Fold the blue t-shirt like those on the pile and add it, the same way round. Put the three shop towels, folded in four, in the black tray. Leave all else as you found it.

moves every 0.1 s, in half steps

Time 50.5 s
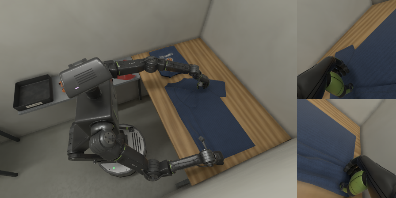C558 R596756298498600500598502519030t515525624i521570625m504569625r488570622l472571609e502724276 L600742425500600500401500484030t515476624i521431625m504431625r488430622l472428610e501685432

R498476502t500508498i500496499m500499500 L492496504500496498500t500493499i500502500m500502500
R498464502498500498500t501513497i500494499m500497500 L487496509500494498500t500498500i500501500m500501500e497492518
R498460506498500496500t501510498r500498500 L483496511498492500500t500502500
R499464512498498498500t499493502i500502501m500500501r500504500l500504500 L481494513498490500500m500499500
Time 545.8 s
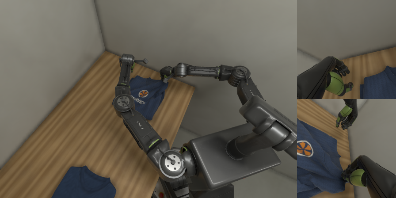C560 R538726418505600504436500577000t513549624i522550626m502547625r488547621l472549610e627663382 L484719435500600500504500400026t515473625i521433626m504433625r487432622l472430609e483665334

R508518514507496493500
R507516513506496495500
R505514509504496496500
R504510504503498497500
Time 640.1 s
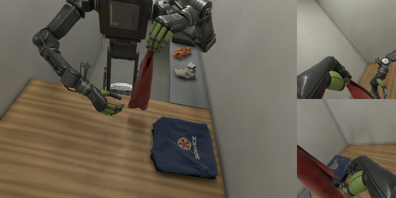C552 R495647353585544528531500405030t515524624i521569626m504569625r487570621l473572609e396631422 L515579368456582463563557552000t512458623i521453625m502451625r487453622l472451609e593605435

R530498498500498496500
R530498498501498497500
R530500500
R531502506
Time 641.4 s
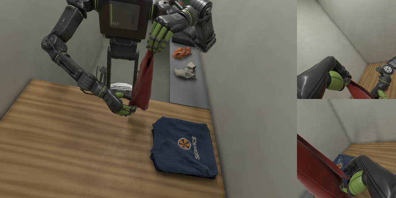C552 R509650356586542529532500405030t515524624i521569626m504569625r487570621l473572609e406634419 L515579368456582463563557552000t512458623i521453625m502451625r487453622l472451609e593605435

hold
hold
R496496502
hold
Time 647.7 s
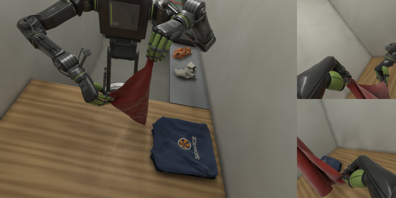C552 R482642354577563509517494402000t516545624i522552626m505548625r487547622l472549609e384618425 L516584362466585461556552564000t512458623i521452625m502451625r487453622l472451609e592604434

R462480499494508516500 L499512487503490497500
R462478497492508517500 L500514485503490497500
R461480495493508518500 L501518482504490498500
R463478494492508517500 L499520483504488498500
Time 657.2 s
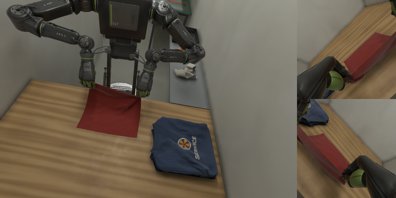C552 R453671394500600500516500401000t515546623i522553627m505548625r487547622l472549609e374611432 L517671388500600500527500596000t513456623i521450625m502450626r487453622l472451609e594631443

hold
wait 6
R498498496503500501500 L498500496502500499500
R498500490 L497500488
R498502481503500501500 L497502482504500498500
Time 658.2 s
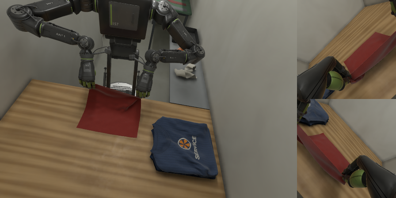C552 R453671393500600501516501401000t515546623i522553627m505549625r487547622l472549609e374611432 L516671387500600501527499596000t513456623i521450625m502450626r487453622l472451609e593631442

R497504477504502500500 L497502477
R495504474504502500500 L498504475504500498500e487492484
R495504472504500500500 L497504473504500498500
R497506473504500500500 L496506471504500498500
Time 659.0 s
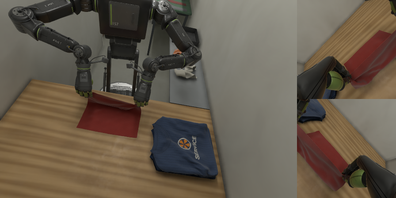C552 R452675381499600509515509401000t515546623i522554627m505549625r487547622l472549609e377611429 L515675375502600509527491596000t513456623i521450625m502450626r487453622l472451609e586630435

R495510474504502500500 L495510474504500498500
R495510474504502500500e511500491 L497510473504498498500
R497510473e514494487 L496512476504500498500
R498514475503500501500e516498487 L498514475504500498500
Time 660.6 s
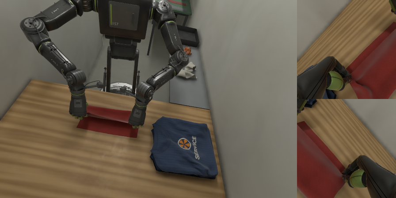C552 R449691359497598521512522403000t515547623i522554627m505549626r487547622l472549609e390617421 L512691353506598521526478594000t513456623i521450625m502450626r487453622l472451609e566633424

R499520483 L497522482504500498500
R499522483503500501500 L498522481
R497522484503500501500 L499522483502500499500
R498520486503500501500 L498520486502500499500
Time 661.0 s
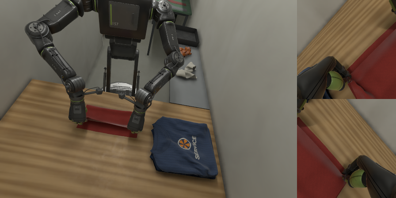C552 R448695355497597524511524404000t515547623i522554627m505549626r487547622l472549609e394619419 L511695349506597523526476593000t513456623i521450626m502450626r487453622l472451609e559634422

R499518487 L497518488502500499500
R499516492502502499500 L501514491
R500512496 L500510496
R499504498500500500500
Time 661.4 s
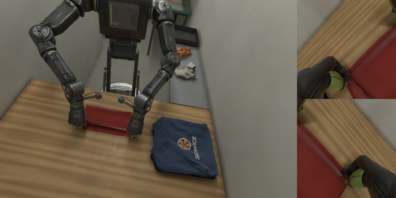C552 R448700352497597526511526404000t515547623i522554627m505549626r487547622l472549609e397622418 L511700346507597525526474593000t513456623i521450626m502450626r487453622l472451609e554634421

L501500502
hold
L502498504502500499500
hold
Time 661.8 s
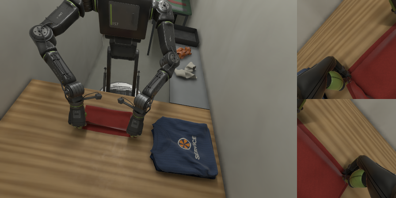C552 R448700352497597526511526404000t515547623i522554627m505549626r487547622l472549609e398622418 L511700346507597525526474593000t513456623i521450626m502450626r487453622l472451609e553634421

hold
hold
hold
L503498503
hold
L503498503
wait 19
Rt503525486i497479491m500494495r500502500l500502500 Lt506476488i498516493m502508495r500498500l500498500
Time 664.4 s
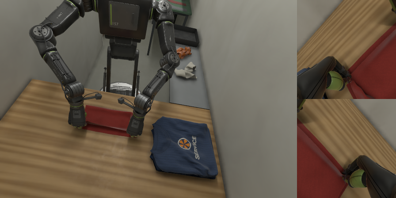C552 R448700352497597526511526404000t515547623i522554627m505549626r487547622l472549609e398622418 L511700346507596525526474593000t513456623i521450626m502450626r487453622l472451609e553634421

Rt501507495i498494497m499504498r500510501l499508501 Lt504493496i500502499m502498498r500492500l499493501
Rt500486501i499502498m499514501r500515501l500517500 Lt502511501i499489500m501488500r499480502l499484501
Rt500481502i500511499m500511500r500515500 Lt502517502i499485500m501488500r500486500l500486500
Rt501480502i500514499m500513500r500510499l501508499 Lt502519503i498485499m501487500l501492499
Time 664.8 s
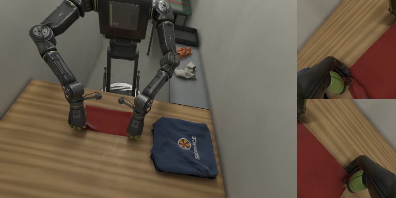C552 R448700352497597526511526404008t515536624i521558625m504560625r487561622l472564610e398622418 L511700346507596525526474593009t515464623i521441626m503440626r487437623l472437610e553634421

Rt500489501i500510500m500507500r500506499l501505500 Lt501510501i499491500m501493500r501497499l501494499
Rt500497500i500502500m500504500 Lt500503500i500498500m500497500r500497500
Rt500501500l500502500 Lt500499500
Lm500501500
hold
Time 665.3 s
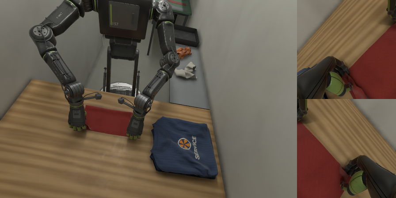C552 R448700352497597526511526404025t515527625i521566626m504567625r487567621l472569609e398622418 L511700346507596525526474593025t515473625i521434625m504433626r487433622l473431609e553634421

hold
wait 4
R502492499 L500492500
R501484497e505488496 L501484497498500501500
R501474497498500501500 L501476497
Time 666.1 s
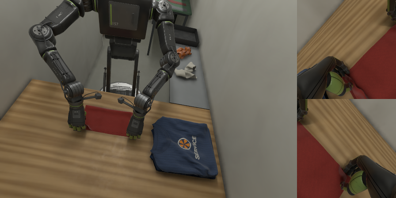C552 R448698351497597526511526404025t515527625i521566626m504567625r487567621l472569609e398621418 L511698345507597525526474593024t515473625i521434625m504434626r487433622l472431609e553633421

R501470497 L501470497496500500500
R501468497496496500500 L500466500494504501500
R502466499493492499500 L499466503494508502500
R502468504493488499500 L501468506493512505500
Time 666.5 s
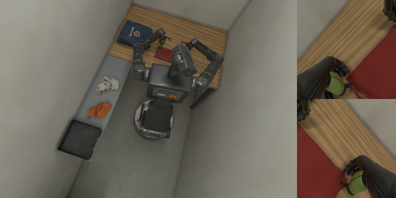C568 R616836512499598478506522597025t515527625i521566626m504567625r487567621l472569609e653762435 L555836531489598481451478416024t515473625i521434625m504434626r487433622l473431609e495776466

R496468498508484501500 L499468491507516495500e475490503
R496468498510482500500 L496468488507518495500e472490502
R493468497510482500500 L500468486508518494500e474494501
R493468497510482500500 L497470482508516494500
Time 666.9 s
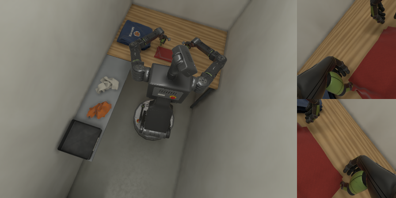C568 R615830512501599485493515599025t515527625i521566626m504567625r487567621l472569609e656760432 L555830529491599489440485422024t515473625i521434625m504434626r487433622l473431609e488774466

R493470497507484500500 L495472479505516494500
R495476496507488500500 L495476482504514495500
R495482496506490501500 L498482487503510498500
R498490497 L499490491
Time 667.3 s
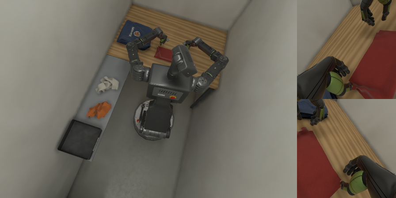C568 R614826512502599490484511598025t515527625i521566626m504567625r487567621l472569609e659758430 L555826526492599493433489427024t515473625i521434625m504434626r487433622l473431609e482774466

hold
hold
R499504498502496499500 L497504502499496498500
R496510498503490500500 L496510508497492500500
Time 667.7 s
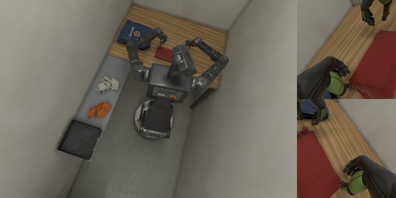C568 R614826512502599490482510598025t515527625i521566626m504567625r487567621l472569609e659758430 L554826527493599492434489426024t515473625i521434625m504434626r487433622l473431609e481774465

R496518498504486502500 L495518511495486503500
R496524498507482503500 L496524512493482505500
R495528496508478501500 L495528513493480505500
R495528496508478501500e499512498 L494530512493478505500
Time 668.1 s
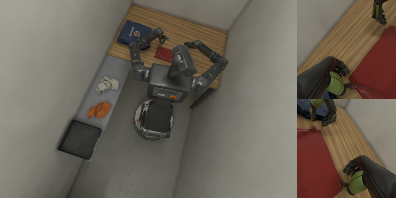C568 R613832512502600495468505595025t515527625i521566626m504567625r487567621l472569609e660762429 L554832530491599486445483418024t515473625i521434625m504434626r487433622l473431609e486775466

R495530496507478503500 L494530509493478505500
R495530496507478503500 L495530506493480505500
R492530496507482503500 L495528506495482503500
R492530496504484502500 L495528503495484503500
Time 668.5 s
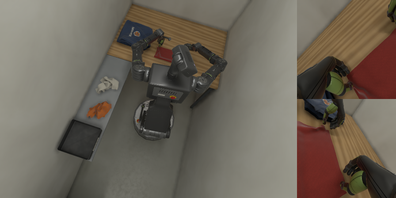C568 R612839512500600500454500589025t515527625i521566626m504567625r487567621l472569609e659765428 L553839532491597479458477412024t515473625i521434625m504434626r487433622l473431609e492777466

R495530496501486502500 L497530500497488502500
R495530496500488500500 L497530500497490502500
R496524498500492500500 L497524500498492501500
R496518498500496500500 L497516500498494501500
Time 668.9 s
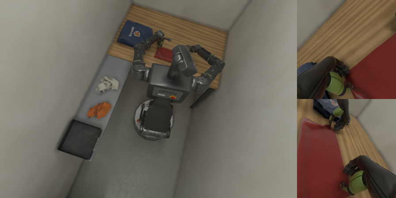C568 R612846512500600500448500585025t515527625i521566626m504567625r487567621l472569609e657769429 L552845532491597476465474410024t515473625i521434625m504434626r487433622l473431609e497779465

hold
R498500497
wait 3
L498498497
L498500497
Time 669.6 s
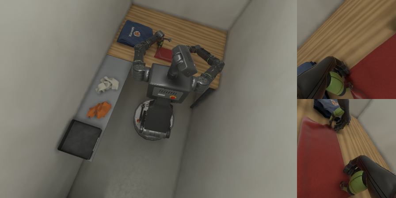C568 R612846512500600500447500585025t515527625i521566626m504567625r487567621l472569609e657770429 L552846532491597476465474410024t515473625i521434625m504434626r487433622l473431609e498779465

L498502497
R498496497500498500500 L499502496
L499502496
hold
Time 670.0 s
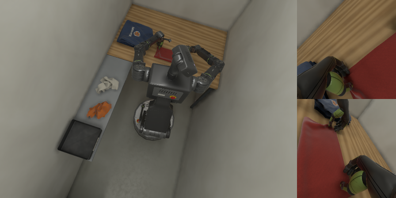C568 R611846512500600500447500585025t515527625i521566626m504567625r487567621l472569609e657770429 L552847532491597476465474410024t515473625i521434625m504434626r487433622l473431609e498779465

R499498498 L498502497
L498502497
L498502497
hold
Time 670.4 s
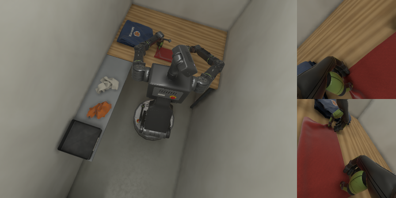C568 R612846512500600500447500585025t515527625i521566626m504567625r487567621l472569609e657770429 L552848531491597476465474410024t515473625i521434625m504434626r487433622l473431609e498780465

hold
R499500498
R499504498 L497500495
R498506497 L497502495
R496504498
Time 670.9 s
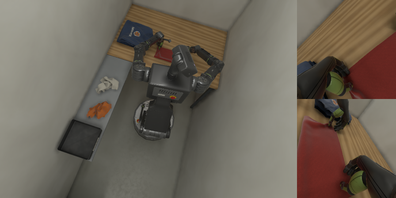C568 R612848512500600500447500585025t515527625i521566626m504567625r487567621l472569609e656771429 L552848531491597476465474410024t515473625i521434625m504434625r487433622l473431609e497780465

hold
R499498498 Li500499500
hold
L498502497
hold
Li500498501
R499498498
R499500498
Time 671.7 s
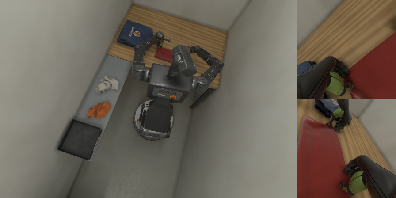C568 R612848512500600500447500585025t515527625i521566626m504567625r487567621l472569609e656771429 L552848531491597476465474410024t515473625i521435625m504434625r487433622l473431609e498780465

Li500497501
R497500500
hold
R498500497
R498500497
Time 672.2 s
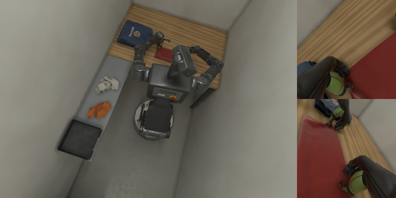C568 R612849512500600500447500585025t515527625i521566626m504567625r487567621l472569609e656771429 L552848531491597476465474410024t515473625i521435625m504434625r487433622l473431609e498780465

Li500496500
R499500498
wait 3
R499500496 Li500496501
R502500496
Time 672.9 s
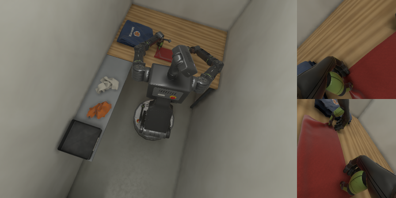C568 R612849512500600500447500585024t515527624i521566626m504567625r487567621l472569609e656772429 L552848531491597476465474410024t515473625i521434625m504434625r487433622l473431609e498780465

R505500494 Lm500499500
R507500493
R510500493 Li500496502
R510500493
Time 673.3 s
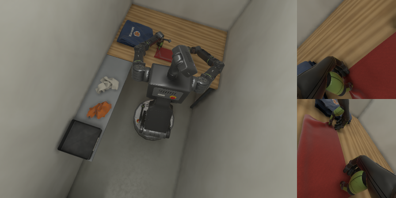C568 R613849511500600500447500585025t515527624i521567626m504567625r487567621l472569609e657772428 L552848531491597476465474410024t515473625i521434625m504434625r487433622l473431609e498780465

R510500493
R509500491
R509500491i499499499
R510500493
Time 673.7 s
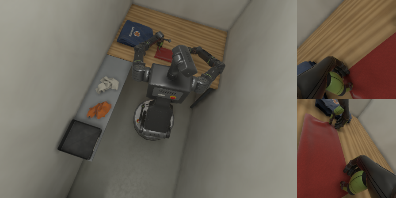C568 R615849510500600500447500585024t515528624i521567625m504567625r487567621l472569609e658772426 L552848531491597476465474410024t515473625i521434626m504433625r487433622l473431609e498780465

R508500494
R504500495
Rt499499500 Li500495500
Rm500499501
Ri501500501
Rt499498500
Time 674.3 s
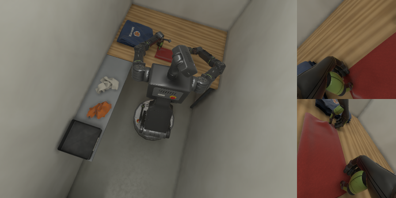C568 R616849509500600500447500585023t515528624i521566625m504567626r487567621l472569609e659771426 L552848531491597476465474410024t515473625i521434625m504433625r487433622l473431609e498780465

R500498497m500499500 L498500497i501495501
R500492497 L498492497m500501500
R499484498 L496486498
R497478500 L497480500
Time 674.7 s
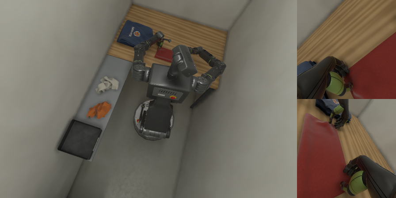C568 R617848509500600500447500585025t515527624i521566626m504566626r487567621l472569609e660771425 L552847531491597476465474410026t515473625i522430626m504434625r487433622l473431609e497780465

R496476498t500501500 L499476498i499503500
R496476498 L499476496i499504500
R499478498 L499478496m500499500
R499486498 L499486498
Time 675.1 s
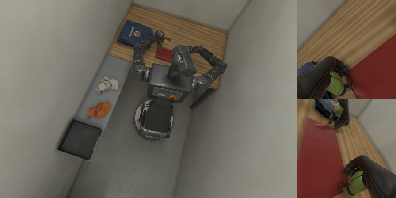C568 R617843509500600500447500585024t515527624i521566626m504566626r487567621l472569609e661769425 L552843531491597476465474410025t515473625i521433626m504434625r487433622l473431609e496778466

hold
R496496498
hold
Rt500494501i500506500m500506500r500505500l500506500 L498496497t500505500i500495500m500495500r500495500l500495500
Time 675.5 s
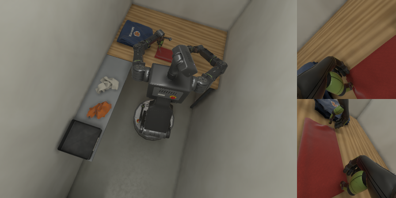C568 R616843509500600500447500585024t515528624i521566626m504566626r487567621l472569609e661768425 L552842531491597476465474410025t515473625i521433626m504433625r487433622l473431609e496778466

R497494500500498500500t500488501i500512500m500512500r500512500l500512500 L497494492502504499500t500512500i500489500m500488500r500489500l500488500
R496490501500496500500t500489500 L496490488503510498500r500489500l500490500
R494486502502494499500 L496488483503514498500m500494500l500494500
R491484501502492499500 L495484479502518496500
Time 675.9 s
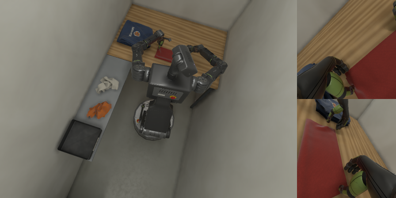C568 R616841510500600500445500583047t515516625i521578626m504578626r487579621l472580609e661768425 L552841529491597478459476412047t515484625i521423626m504422625r487422622l472420609e492778465

R490482503500490500500 L495482476504522495500
R489482505500488500500 L497482475505524497500
R489482505500488500500 L499482474505524497500
R491482504500488500500 L500482473504524495500
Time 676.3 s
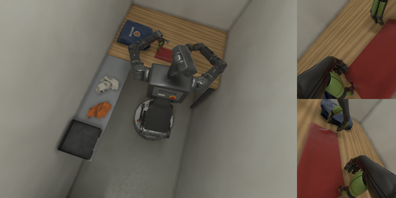C568 R614838511500600500438500578048t515515624i521578626m504578626r487579621l472581609e660768427 L552837525490598483444480419048t515484625i521422626m504422625r487421622l472419609e484779464

R488482504500488500500 L500484473504524495500
R488484504500488500500 L502486474504524495500
R487486506500488500500 L504486475504524495500
R488486504500490500500 L504486475505524497500
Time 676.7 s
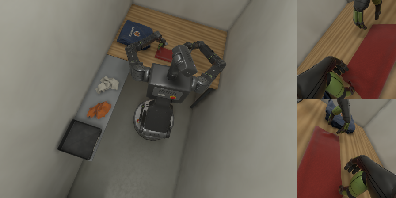C568 R612835512500600500431500572048t515515624i521578626m504578626r487579621l472581609e658768429 L552834520491599488430485430048t515484625i521422626m504422625r487421622l472419609e479779463

R485488503500490500500 L504488475505524497500
R486488505500488500500 L504490475504522495500e484494499
R485492503500488500500 L504492475504522495500e486496498
R487494502500488500500 L505492477505524497500
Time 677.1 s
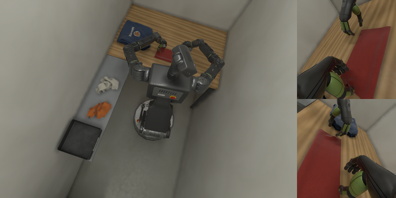C568 R610834514500600500426500567048t515515624i521578626m504578626r487579621l472581609e655768431 L554833516492599493420489441048t515484625i521422626m504422625r487421622l472419609e475779462

R485494503500488500500 L507494478504524495500
R485496503500490500500 L508498477504524495500
R484496502500490500500 L508498477502524496500
R484498502500490500500 L510498476500526497500
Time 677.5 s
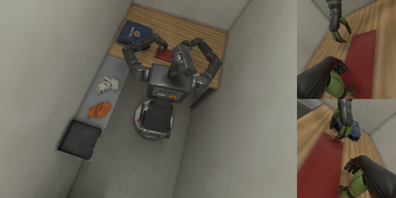C568 R606833515500600500421500561048t515515624i521578626m504578626r487579621l472581609e652769433 L555832511494600497410494456048t515484625i521422626m504422625r487421622l472419609e473780461

R483498504502492499500 L511498478500526497500
R482498503500492500500 L514498478500524497500
R482496503500490500500 L514498478499524498500
R481498504501490502500 L515500477499524498500
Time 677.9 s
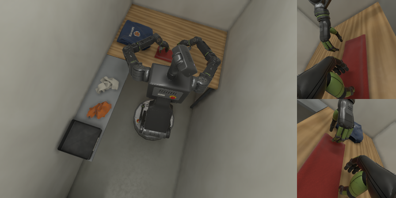C568 R603833516500600500416500554048t515515624i521578626m504578626r487579621l472581609e649769436 L559832506496600499403496476048t515484625i521422626m504422625r487421622l472419609e474781461

R481500504500490500500 L518500477500524497500
R481500504500492500500 L518500477500524497500
R479498505502492499500 L521500478500526497500
R478498503500490500500 L523500477500526497500
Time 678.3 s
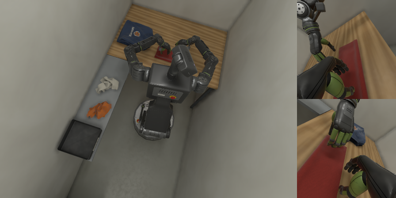C568 R599833517500600500413500549048t515515624i521578626m504578626r487579621l472581609e644770438 L562832502497600500400497492048t515484625i521422626m504422625r487421622l472419609e478782461

R478498503500490500500e473496517 L523502477500524497500
R478500503500492500500 L522504479499524498500
R481500504500492500500 L522504479499522498500
R482502503500492500500 L519502482500520497500
